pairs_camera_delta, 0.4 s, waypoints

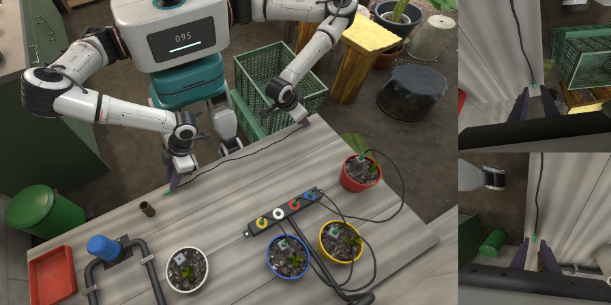R -193 101 836, -30 66 69, 46 73 -50, 30. L 279 -124 949, 52 23 82, -47 -73 50, 30. Camera 804, -6 -54 -84

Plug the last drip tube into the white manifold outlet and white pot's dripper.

R: position x=-1 y=+1 z=+1 rotation rx=+0.1 ry=+0.1 rz=+0.1 | L: position x=+1 y=+0 z=+2 rotation rx=-0.1 ry=+0.0 rz=+0.1
